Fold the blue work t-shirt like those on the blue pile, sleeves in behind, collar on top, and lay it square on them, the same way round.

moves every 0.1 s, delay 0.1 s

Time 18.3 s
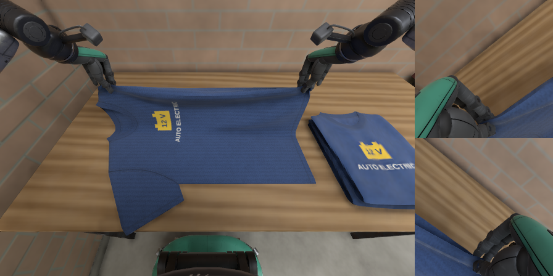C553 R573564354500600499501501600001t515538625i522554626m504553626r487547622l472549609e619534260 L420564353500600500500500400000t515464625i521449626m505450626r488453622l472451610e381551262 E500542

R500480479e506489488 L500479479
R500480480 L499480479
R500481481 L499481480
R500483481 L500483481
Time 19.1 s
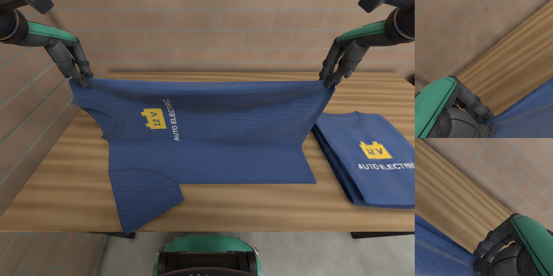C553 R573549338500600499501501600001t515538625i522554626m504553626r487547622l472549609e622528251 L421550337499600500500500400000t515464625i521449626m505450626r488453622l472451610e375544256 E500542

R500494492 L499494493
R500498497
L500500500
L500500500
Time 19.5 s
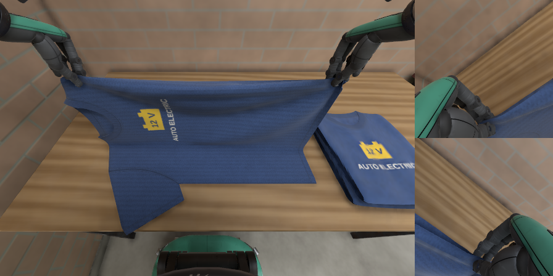C553 R573546335500600499501501600001t515538625i522554626m504553626r487547622l472549609e623528249 L421547334500600500501500400000t515464625i521449626m505450626r488453622l472451610e374542254 E500542

hold
hold
hold
hold
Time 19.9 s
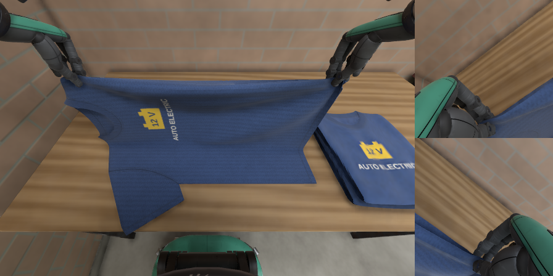C553 R573546335500600499501501600001t515538625i522554626m504553626r487547622l472549609e623528249 L421547334500600500501500400000t515464625i521449626m505450626r488453622l472451610e374542253 E500542

hold
hold
hold
hold
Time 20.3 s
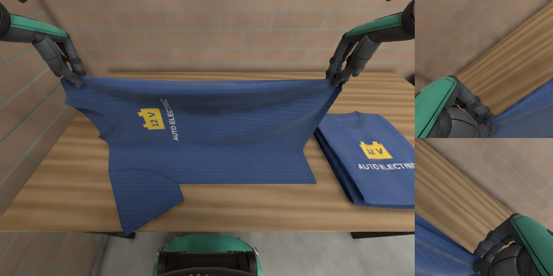C553 R573546335500600499501501600001t515538625i522554626m504553626r487547622l472549609e623528249 L421547334500600500501500400000t515464625i521449626m505450626r488453622l472451610e374542253 E500542

hold
hold
hold
hold
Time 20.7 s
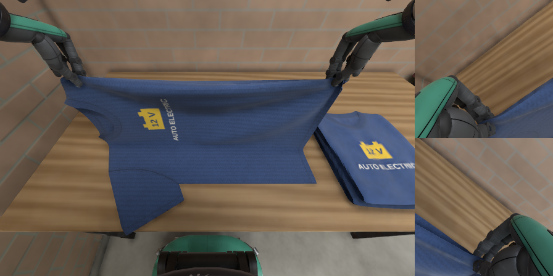C553 R573546335500600499501501600001t515538625i522554626m504553626r487547622l472549609e623528249 L421547334500600500501500400000t515464625i521449626m505450626r488453622l472451610e374542253 E500542

hold
hold
hold
hold
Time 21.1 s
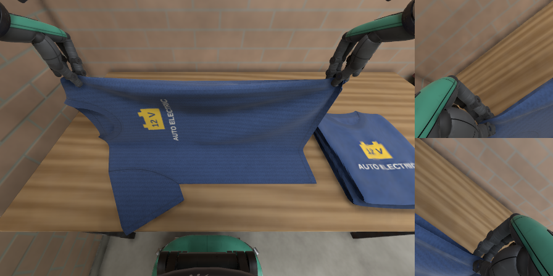C553 R573546335500600499501501600001t515538625i522554626m504553626r487547622l472549609e623528249 L421547334500600500501500400000t515464625i521449626m505450626r488453622l472451610e374542253 E500542

hold
R500500500 L500500500
R500503503 L500503503
R500506507 L500506507
R500508509 L500508509
R500509510 L500509510
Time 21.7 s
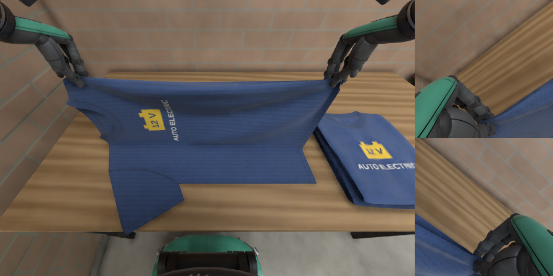C553 R573548337500600499501501600001t515538625i522554626m504553626r487547622l472549609e623528251 L421549336500600500501500400000t515464625i521449626m505450626r488453622l472451610e375543255 E500542

R501510511 L500510511
R501511511 L500511511
R500513512 L500512512
R500513512 L500514513500500501500
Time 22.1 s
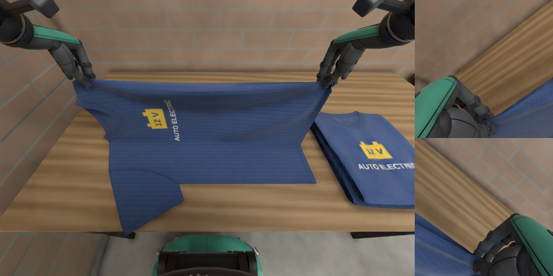C553 R573553342500600499501501600001t515538625i522554626m504553626r487547622l472549609e622530254 L420554341500600500501500400000t515464625i521449626m505450626r488453622l472451610e376546257 E500542

R500514513 L500514513
R500515513 L500515513
R500516513 L500516513
R500517513 L501517513
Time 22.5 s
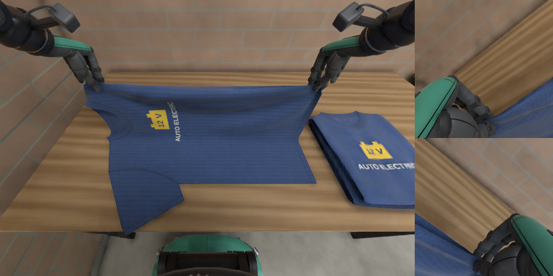C553 R573559348500600499501501600001t515538625i522554626m504553626r487547622l472549609e620532257 L420560347500600499501499400000t515464625i521449626m505450626r488453622l472451610e379549259 E500542

R500519513 L500518513
R500519513 L500519514
R500520513 L500520514
R501520513 L501520513
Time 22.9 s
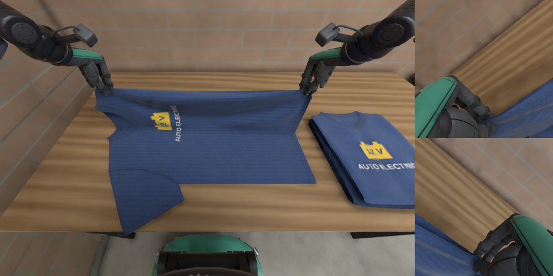C553 R573568353500600499501501600001t515538625i522554626m504553626r487547622l472549609e619535260 L420568353500600500500500400000t515464625i521449626m505450626r488453622l472451610e381552262 E500542

R501520514 L500520513
R500519514 L500520514
R499518514e495503509 L501518515
R500517515 L500516515
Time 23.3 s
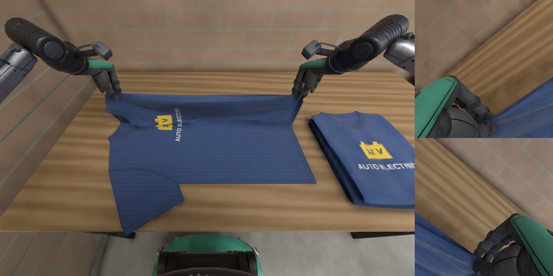C553 R573576359500600499501501600001t515538625i522554626m504553626r487547622l472549609e616538264 L421577359500600499501499400000t515464625i521449626m505450626r488453622l472451610e384556264 E500542

R501515517 L500515516
R501514517 L500513518
R500512518 L501511519
R500510520 L501510520500501501500
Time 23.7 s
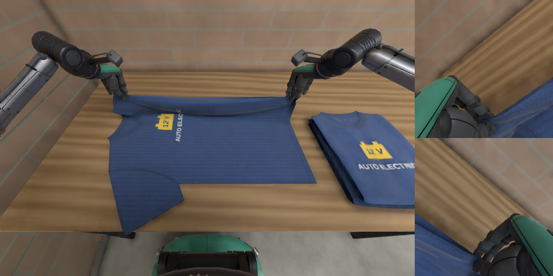C553 R573582366500600499501501600001t515538625i522554626m504553626r487547622l472549609e614539268 L420583365500600500501500400000t515464625i521449626m505450626r488453622l472451610e387558267 E500542

R500509521 L500509521
R500509520 L500509520
R500510519 L500509518
R500510517 L500509517
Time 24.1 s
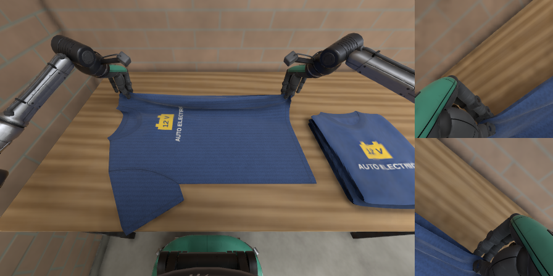C553 R573587376500600499501501600001t515538625i522554626m504553626r487547622l472549609e607542276 L420588375500600499500499400000t515464625i521449626m505450626r488453622l472451610e394559275 E500542

R500510516 L500510516
R500510515 L501511515
R500511514 L500510514
R500510513 L500509513
